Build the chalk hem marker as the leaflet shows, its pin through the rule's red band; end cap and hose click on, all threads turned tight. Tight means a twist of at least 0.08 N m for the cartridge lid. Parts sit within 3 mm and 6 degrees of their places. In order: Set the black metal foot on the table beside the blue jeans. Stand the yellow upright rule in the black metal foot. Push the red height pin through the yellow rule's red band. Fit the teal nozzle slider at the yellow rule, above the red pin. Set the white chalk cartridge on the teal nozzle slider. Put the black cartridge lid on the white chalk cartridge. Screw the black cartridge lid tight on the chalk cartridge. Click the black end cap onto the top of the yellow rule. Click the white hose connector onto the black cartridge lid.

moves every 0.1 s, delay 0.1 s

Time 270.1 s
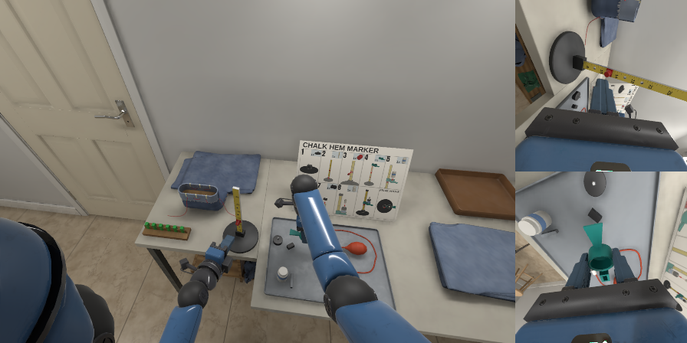C546 R540694360514598488511511599041e544633288 L477688352531535588511406533000e445651223

R481475515502468509500
R481475514503468508500
R481474514503467507500
R481474513503467506500
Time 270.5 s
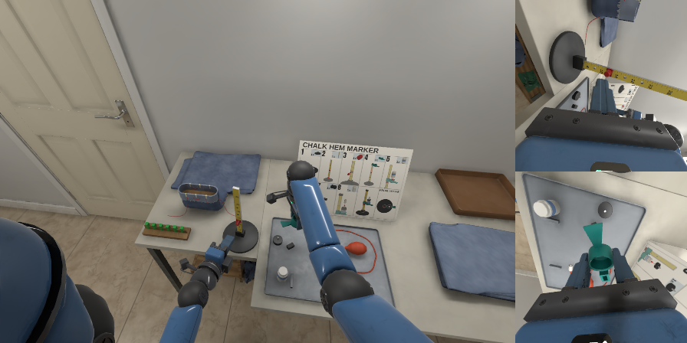C546 R531683366506600497461505592041e542631290 L477688352531535588511406533000e445651223

R481474512504467506500
R482474511505467506500
R482473510505467505500
R481473509506468504500
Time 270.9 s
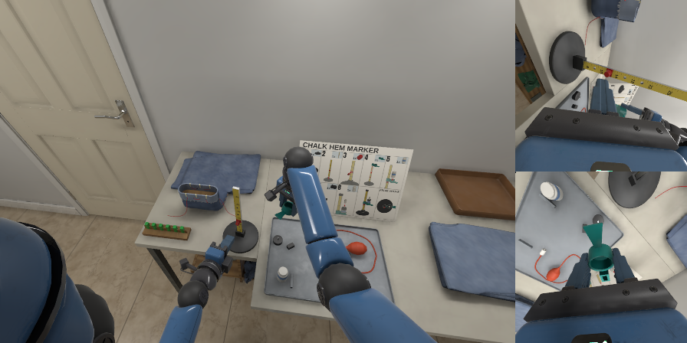C546 R523671371497600505421494561041e540628292 L477688352531535588511406533000e445651223

R481472509507468503500
R482472508507467502500
R483472506507467502500
R482472505508468502500
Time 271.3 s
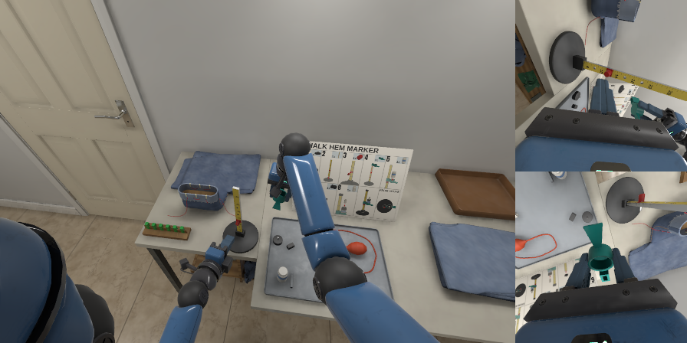C546 R515659375488599512402487513041e538626294 L477688352531535588511406533000e445651223

R482472505509468501500
R483472504510468501500
R483471503510468500500
R484471502511468499500
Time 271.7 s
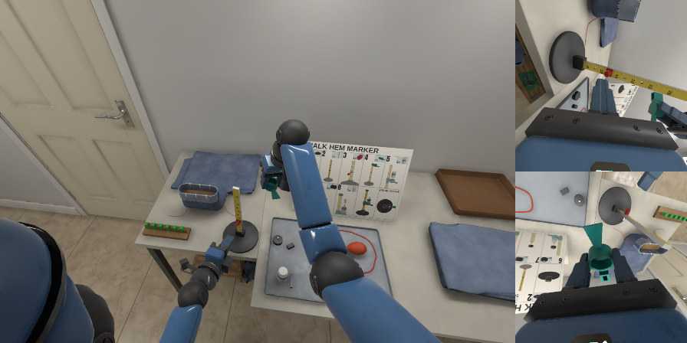C546 R507646377480596519408488463041e536623296 L477688352531535588511406533000e445651223

R483473500511468499500
R482480495509468499500
R480488489507468499500
R479497483504468499500
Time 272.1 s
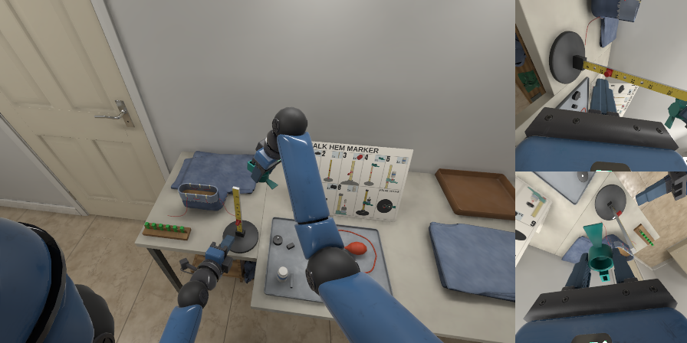C546 R499637375471594520437497422041e534622296 L477688352531535588511406533000e445651223

R479505479502470498500
R483511482501477498500
R489512488500485499500
R496508494500492500500
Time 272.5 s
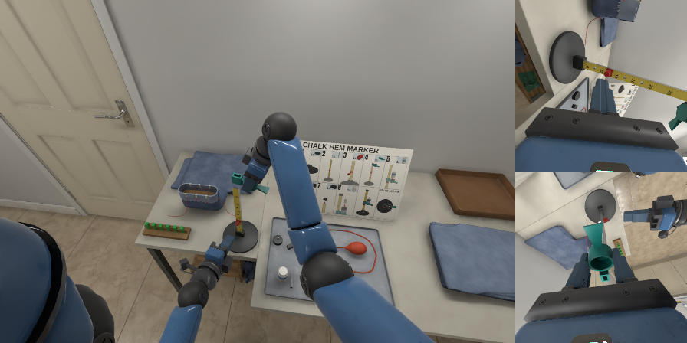C546 R492641367468594511469500405041e532623294 L477688352531535588511406533000e445651223

R499503498500498500500
hold
hold
R500501501500502500500
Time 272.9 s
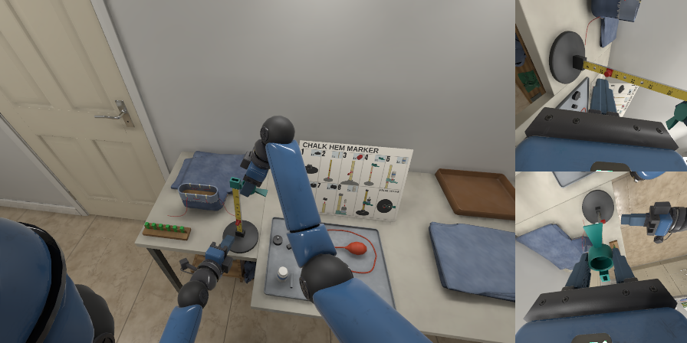C546 R491642367468594510471500404041e532624294 L476688352531535588511406533000e444651223

R500502501500503500500
R500503500
R501504499
R501505499
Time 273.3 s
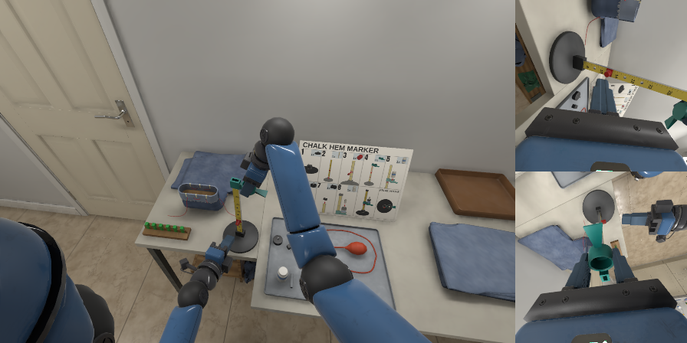C546 R491643367468594511468500405041e532624293 L477688352531535588511406533000e445651223

R500505500
R500505500
R500504500
R500502500
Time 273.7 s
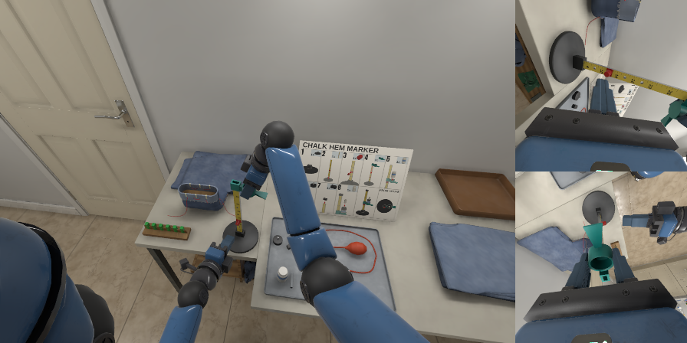C546 R491645367468594511468500405041e532625292 L477688352531535588511406533000e445651223

hold
hold
R500514499
R501529498
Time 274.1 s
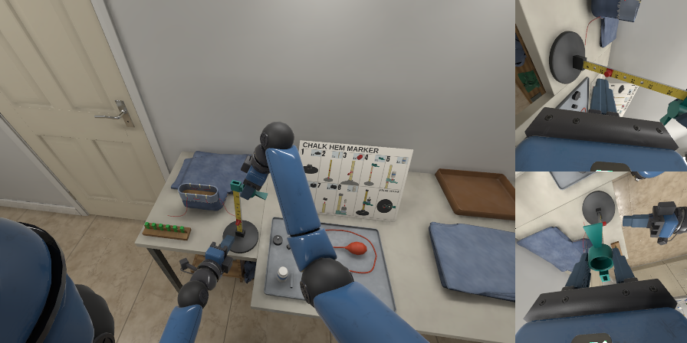C546 R491648367468594511468500405041e532626292 L477688352531535588511406533000e445651223

R501535499
R501535500
R500534500
R500535499
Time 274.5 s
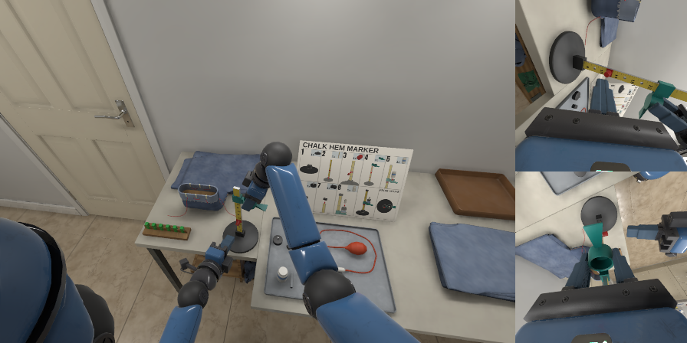C546 R491664367468594511468500405041e534631288 L477688352531535588511406533000e445651223

R500534499
R500534500
R500532500
R500529500
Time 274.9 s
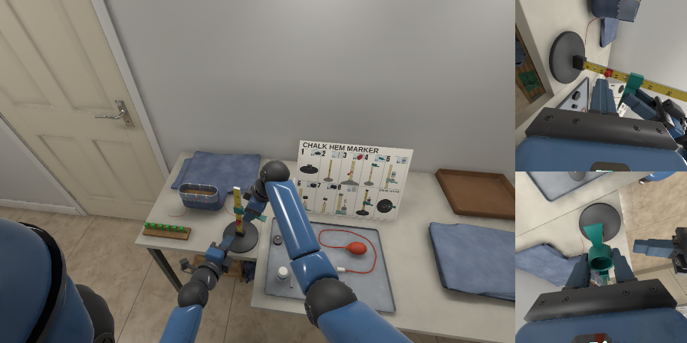C546 R491679367468594511468500405041e534634285 L477688352531535588511406533000e445651223

R500521500
R500512500
R500505499
R500501499
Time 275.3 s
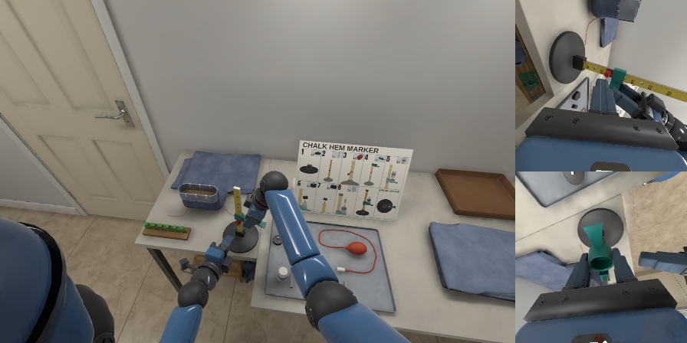C546 R491686367468594511468500405041e535634284 L477688352531535588511406533000e445651223

hold
hold
R500499500500500500514
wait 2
R500500500
hold
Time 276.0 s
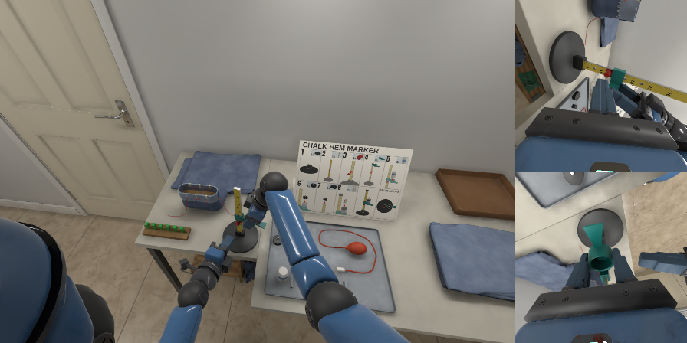C546 R491686367468594511468500405053e535634284 L477688352531535588511406533000e445651223

hold
hold
hold
hold
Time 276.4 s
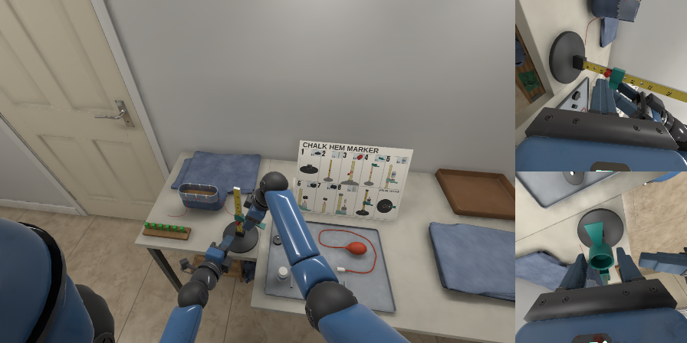C546 R491686367468594511468500405055e535634284 L477688352531535588511406533000e445651223

hold
hold
hold
hold
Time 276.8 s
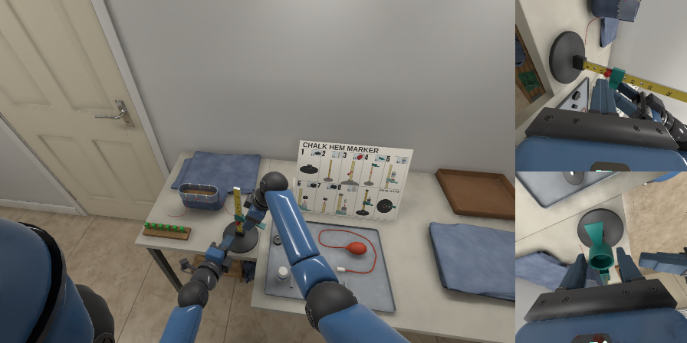C546 R491686367468594511468500405055e535634284 L477688352531535588511406533000e445651223

hold
hold
hold
hold
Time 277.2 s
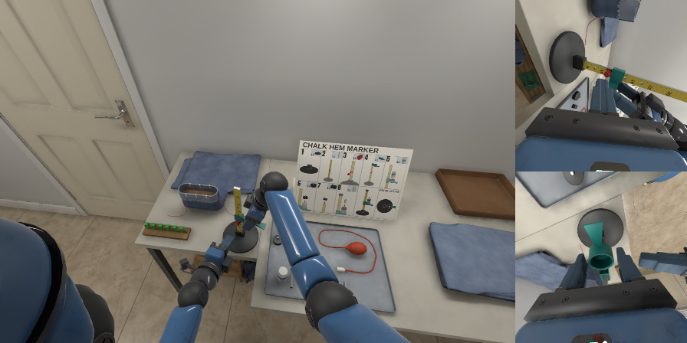C546 R491686367468594511468500405055e535634284 L477688352531535588511406533000e445651223

R506485498 L500500499501500501500
R512473494500501501500 L501501498501501502500
R518479484501505502500
R524494473501509502500
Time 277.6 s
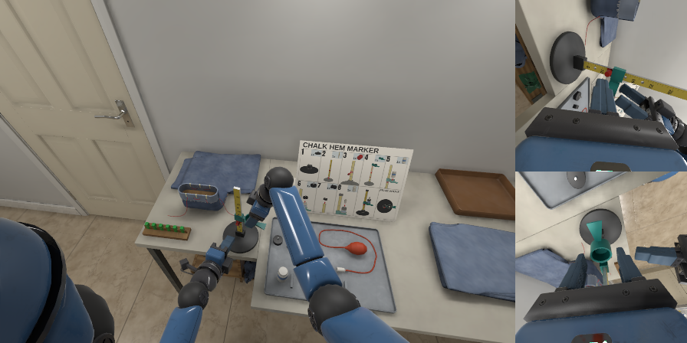C546 R496678363467594513465501406055e538638280 L477689351532535588513406532000e445651222

R527509466501512503500 L500499499
R528520462502514503500
R529524459502515503500
R528524459502515504500
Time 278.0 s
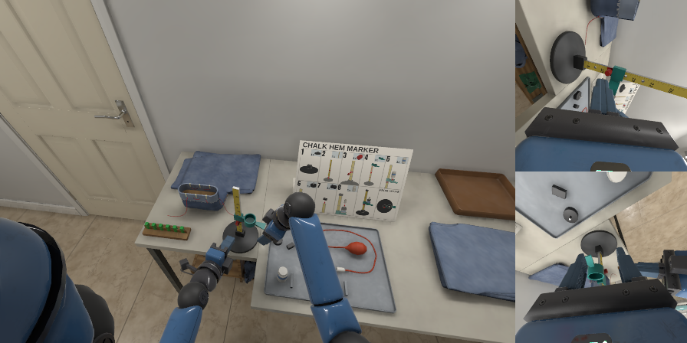C546 R508685347467592522446501416055e546652259 L477689351532535588513406532000e444651222

R528524460502515504500
R528524461502514503500
R525520466502513502500
R519516473502510502500
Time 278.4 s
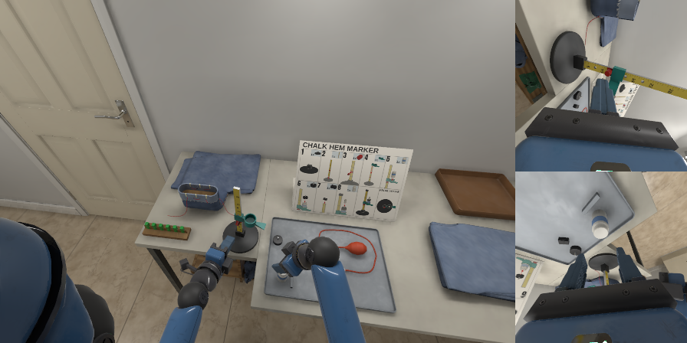C546 R520695330468589533429501429055e552658233 L477689351532534588513406532000e444651223

R510509486501505501500
hold
R500500501
hold
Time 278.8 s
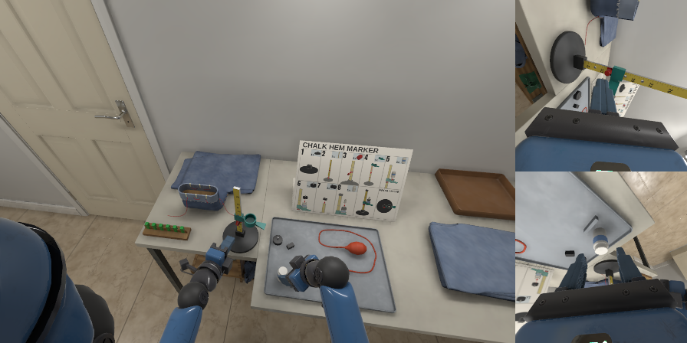C546 R523697326469588535426501433055e553659228 L477689351531534588513406532000e444651222

R500500500
hold
R498505501
R495515505
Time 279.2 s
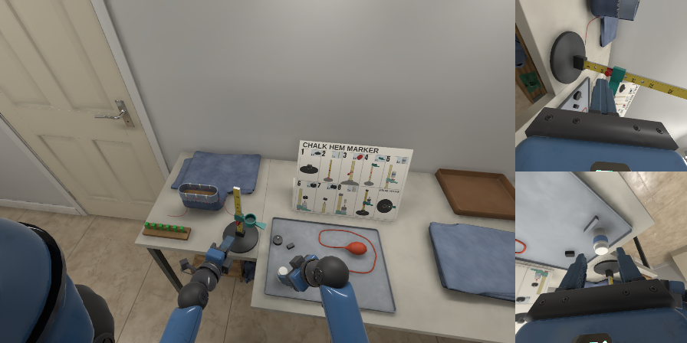C546 R523698327469588535426501433055e553659228 L477689351531534588513406532000e444651223

R493521508499501501497
R492522509
R493518508500500500500
R495513505
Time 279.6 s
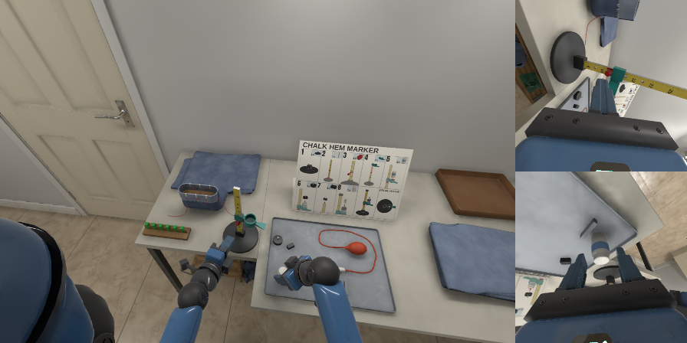C546 R520707330468588534426499433052e552658231 L477689351531535588513406532000e444651222

R497508502500500500497
hold
R500500500501500500497
hold
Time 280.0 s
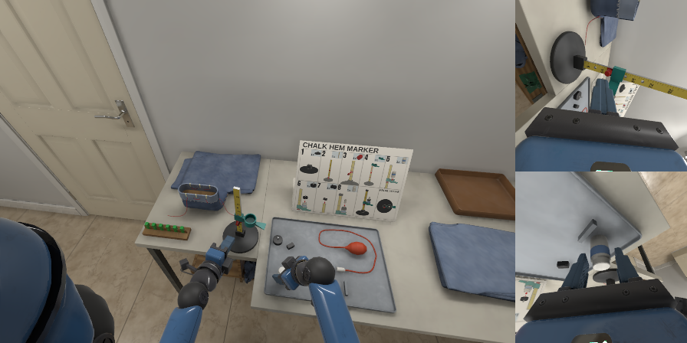C546 R519710331468588535426500433046e552658232 L477689351531534588513406532000e444651222

R500500500500500500497
hold
R500500500500500500497
hold
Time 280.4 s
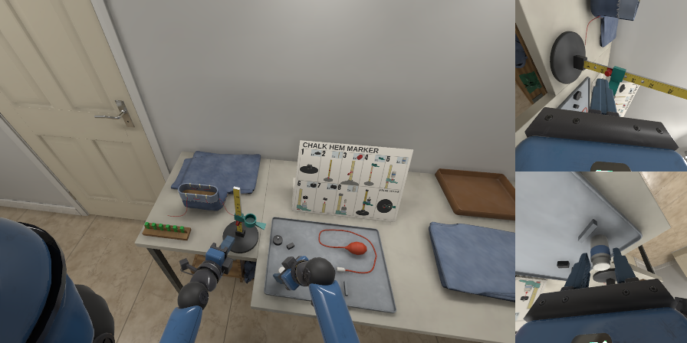C546 R519710331468588535426500433040e552658232 L477689351531535588513406532000e444651222

R500500500500500500497
hold
R500499500500500500497
hold
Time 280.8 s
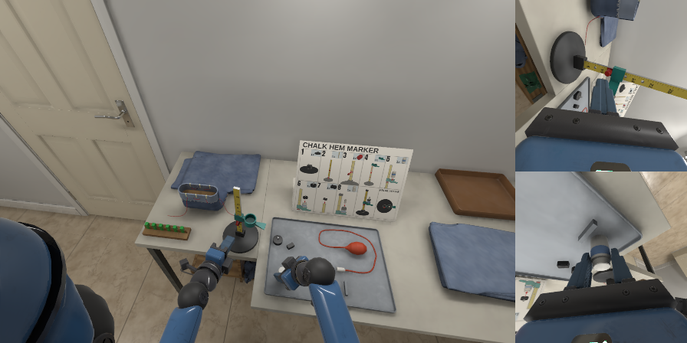C546 R519710331468588535426500433034e552658232 L477689351531534588513406532000e444651222

R500500500500500500497
hold
R500500500500500500497
R500500499500500500497
hold
R500500500500500500497
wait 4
R500500501
hold
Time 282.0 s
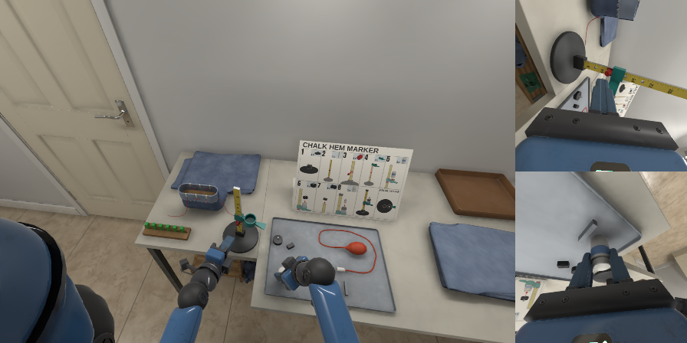C546 R519710331468588535426500433033e552658232 L477689351531534588513406532000e444651222

hold
hold
R499487501
R498472503
R493460509500499500500
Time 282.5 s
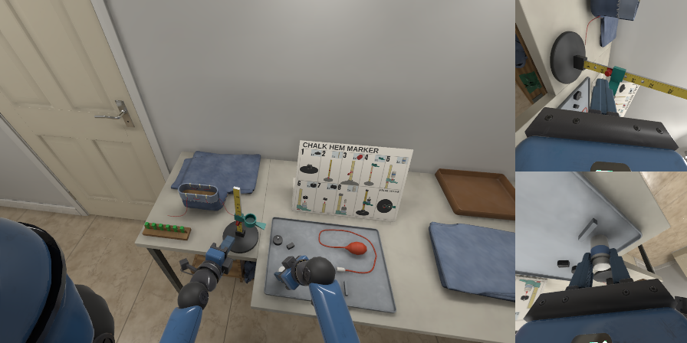C546 R519706332468588535426500433033e552658233 L477689351531535588513406532000e444651222

R489453515500497501500
R486449519500497501500
R485448521500497501500
R483449524500497501500
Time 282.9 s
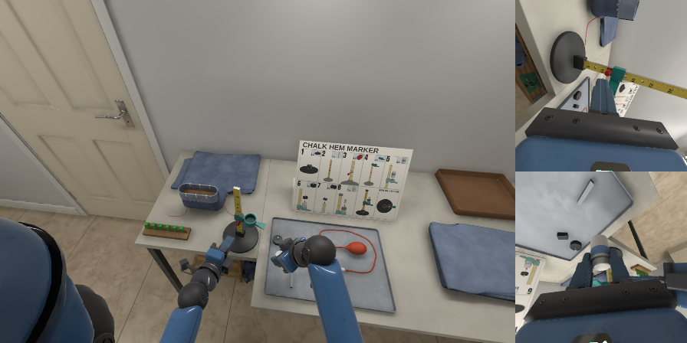C546 R514685338466588534428499431033e549656246 L477689351531534588513406532000e444651222

R480453527500496501500
R476461532500495501500
R472470537500495501500
R470490540501495501500
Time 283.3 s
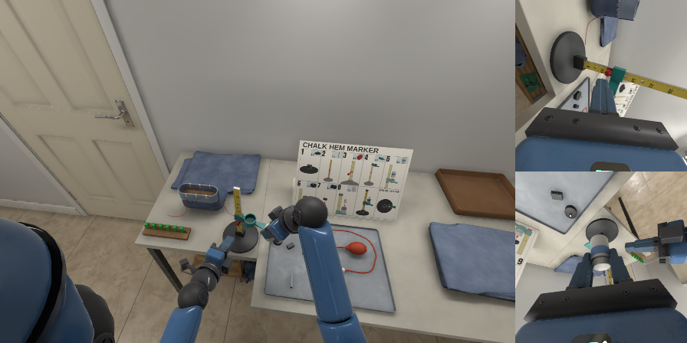C546 R504666352463587532433498426033e543648266 L477689351531534588513406532000e444651222

R471509539501495501500
R479518528501496501500
R488518516501497501500
R496512506
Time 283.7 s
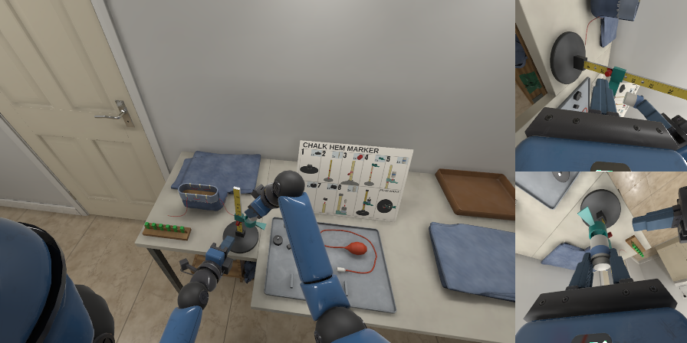C546 R493669366460587529438498421033e539642276 L477689351531535588513406532000e445651222

hold
hold
hold
R499502500501501500500
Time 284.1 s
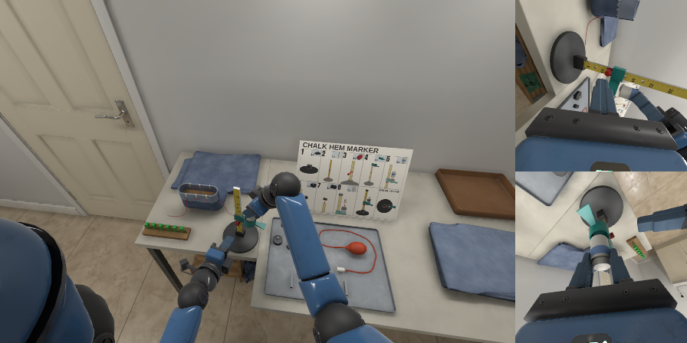C546 R492671367459586530439498421033e538642276 L477689351531534588513406532000e444651222

R498504500
R498505499
R499504499
R500504499
